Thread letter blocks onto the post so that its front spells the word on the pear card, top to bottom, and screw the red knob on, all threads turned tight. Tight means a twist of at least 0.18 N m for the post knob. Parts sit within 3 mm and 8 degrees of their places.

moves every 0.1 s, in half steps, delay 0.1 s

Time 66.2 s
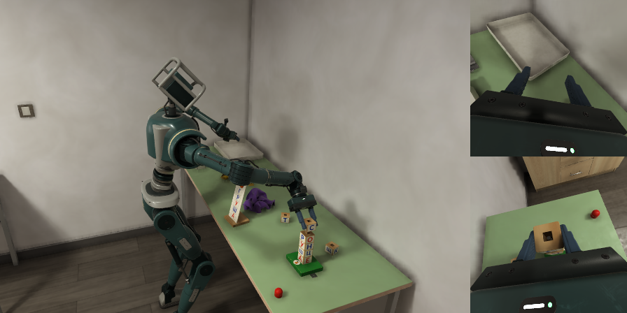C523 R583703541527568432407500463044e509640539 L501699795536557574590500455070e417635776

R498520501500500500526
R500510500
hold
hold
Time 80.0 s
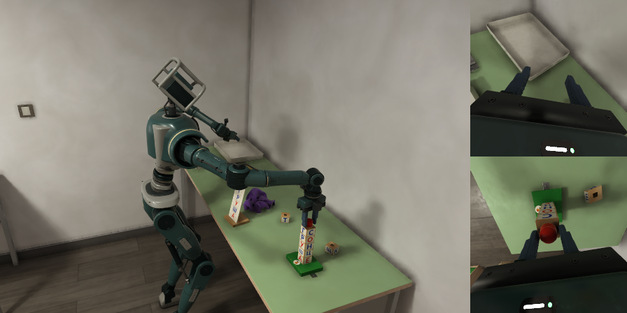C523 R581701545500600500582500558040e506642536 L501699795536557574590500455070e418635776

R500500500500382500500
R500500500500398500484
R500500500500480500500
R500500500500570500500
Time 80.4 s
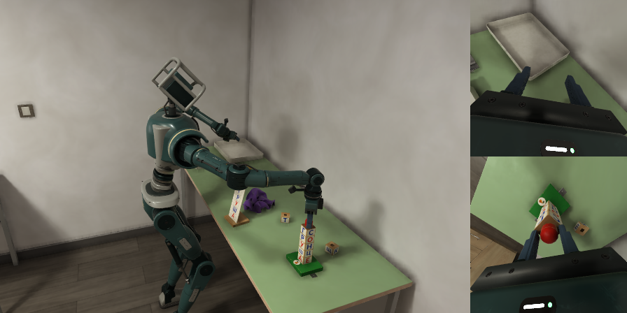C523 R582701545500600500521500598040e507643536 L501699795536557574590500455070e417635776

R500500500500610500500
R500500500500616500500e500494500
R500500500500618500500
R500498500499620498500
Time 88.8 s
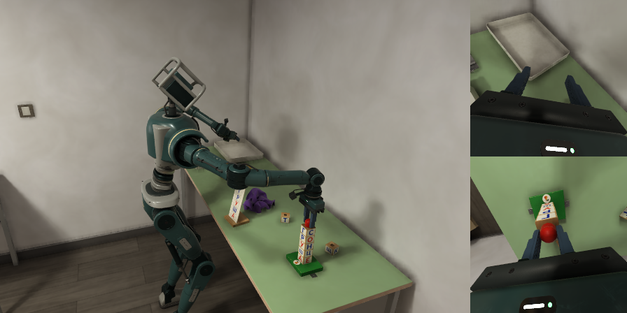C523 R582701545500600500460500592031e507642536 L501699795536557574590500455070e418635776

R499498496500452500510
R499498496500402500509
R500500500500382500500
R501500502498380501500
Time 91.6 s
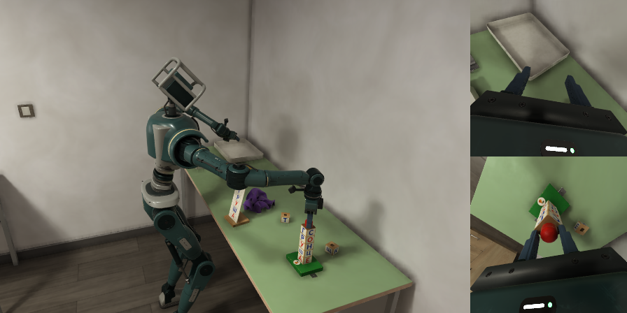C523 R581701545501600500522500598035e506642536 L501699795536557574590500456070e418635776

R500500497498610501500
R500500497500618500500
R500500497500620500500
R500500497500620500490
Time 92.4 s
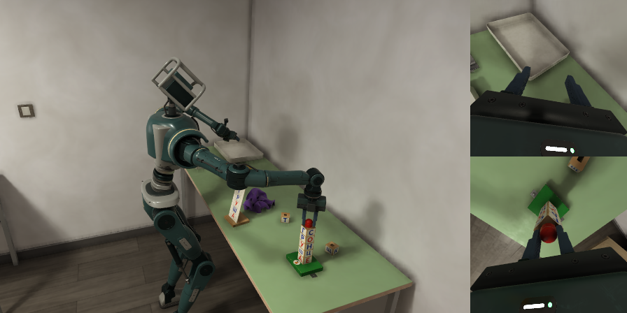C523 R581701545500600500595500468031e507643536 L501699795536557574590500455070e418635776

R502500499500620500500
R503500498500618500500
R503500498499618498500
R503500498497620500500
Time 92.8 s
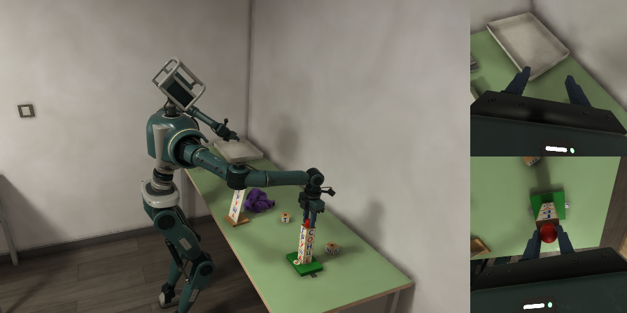C523 R581701545500600500535500406031e506643536 L501699795536557574590500455070e418635776

R503500498497620500500
R503500498499620498500
R502498496499620498500
R502498496497620500500e500494500
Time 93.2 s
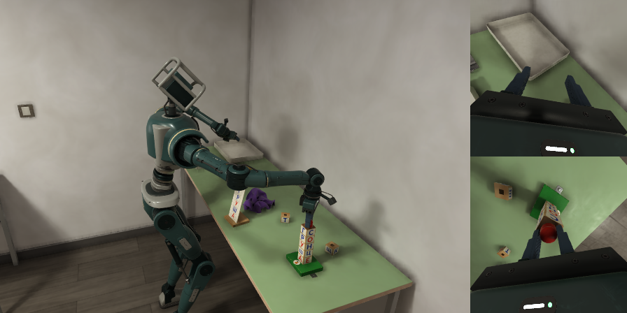C523 R581701545500600500449500414031e507643536 L501699795536557574590500455070e418635776

R502498496497620500500
R502498496497618500500
R502498496497618500500
R502498496497620500500
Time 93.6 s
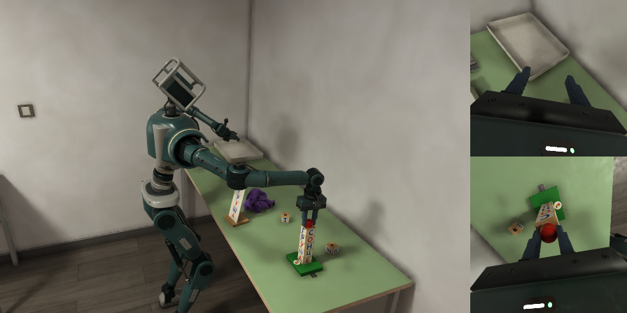C523 R581701545500600500401500485031e506643536 L501699795536557574590500456070e418635776

R502498496499620498500
R500498497500620500500
R502498499500622500500
R503498498499614498500e500496500
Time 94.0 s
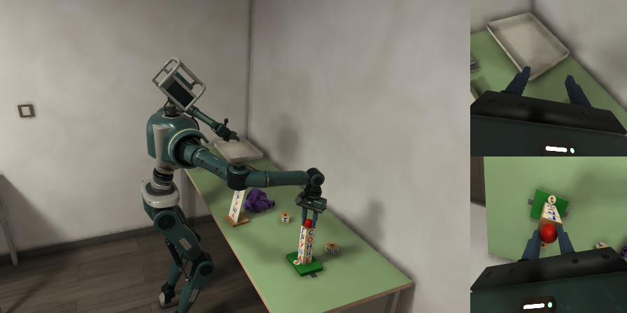C523 R581701545499600500418500558032e507643536 L501699795536557574590500455070e418635776

R503500498499572498500
hold
R502500496500508500500
hold
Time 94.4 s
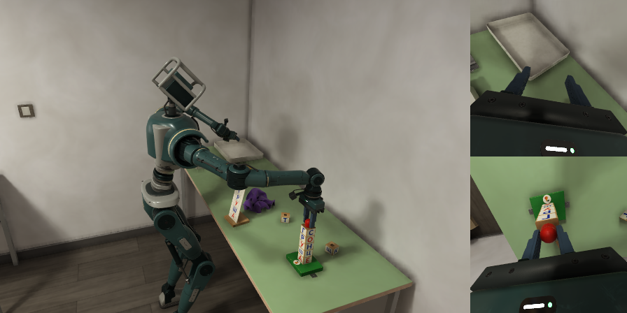C523 R581701545499600500459500591031e507643536 L501699795536557574590500455070e418635776

hold
R500500500500500500500
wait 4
R502500499500502500500
R502500499499502498500e494514499
Re494522499
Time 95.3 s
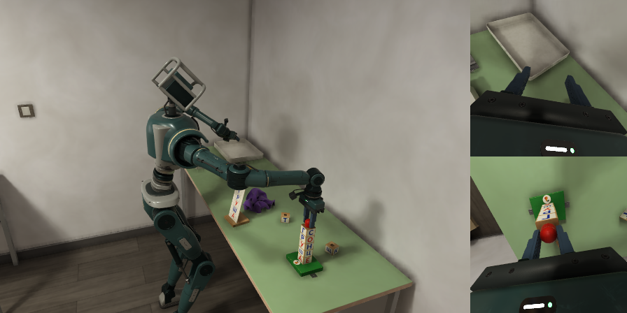C523 R581701545499600500460500591031e507643536 L501699795536557574590500455070e418635776

hold
Re500518503
Re501526504
Re501524504
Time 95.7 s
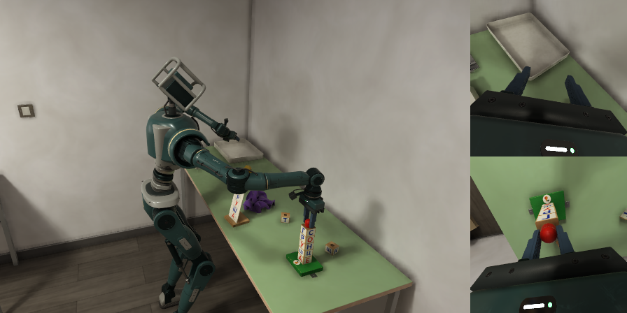C523 R581701545500600500460500592031e507647536 L501698795536557574590500456070e418635776

Re501520504
Re502522506
R502500499499502498527e502522506
R502498499e501516504
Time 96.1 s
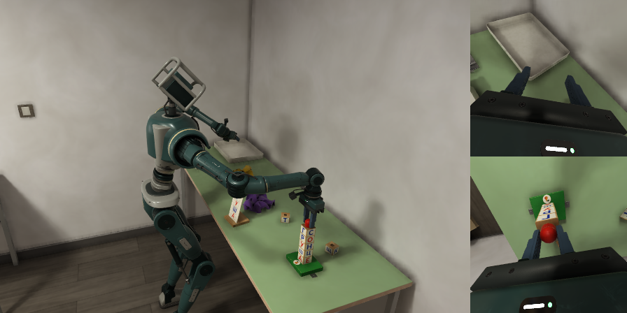C523 R581701545500600500460500592031e507652538 L501699795536557574590500456070e418635776

R502498499
hold
R500498500
hold
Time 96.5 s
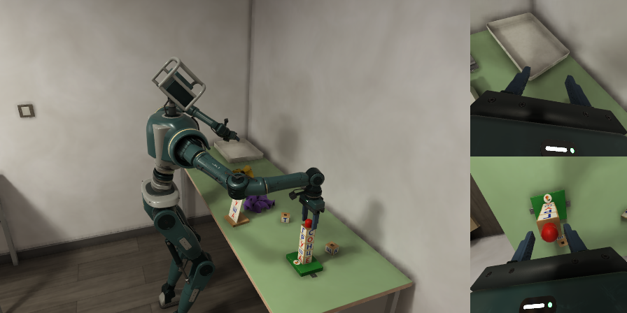C523 R582701545500600499461501592058e507654538 L501699795536557574590500455070e418635776

hold
R500492500
R500478500
R497456502
R491438504
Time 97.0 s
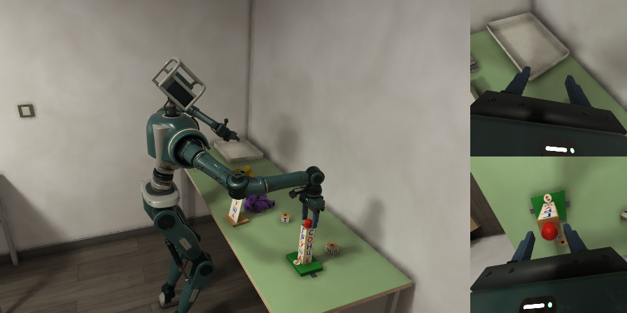C523 R582698545500600499461501592058e507653538 L501699795536557574590500455070e418635776

R476432515
R461440525
R460454526e482506486
R471472521e495534503
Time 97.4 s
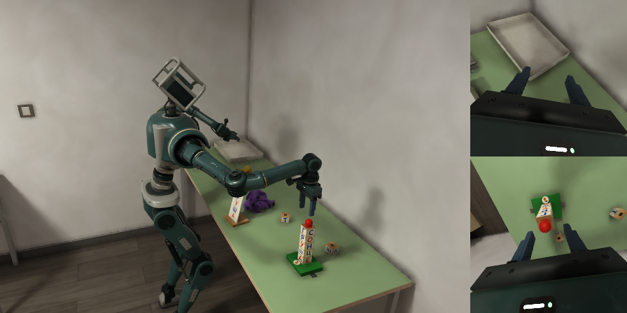C523 R577685548501600499461501592058e505649535 L501699795536557574590500456070e418635776

R482488513e505542514
R491496504e504524509
R496500501
hold
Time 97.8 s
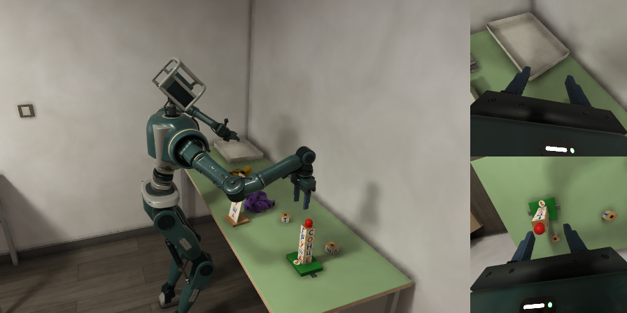C523 R572681551500600499461501592058e504656536 L501699795536557574590500455070e418635776

hold
hold
hold
hold
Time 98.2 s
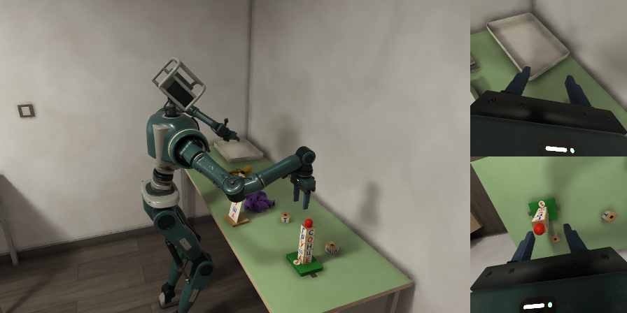C523 R572681551500600499461501592058e504656536 L501699795536557574590500455070e418635776

hold
hold
hold
hold
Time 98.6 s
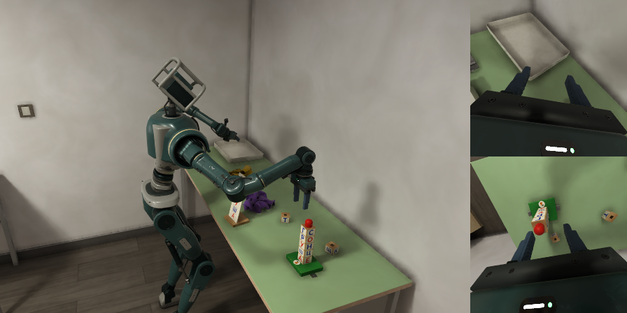C523 R572681551500600499461501592058e504656536 L501699795536557574590500455070e418635776

done
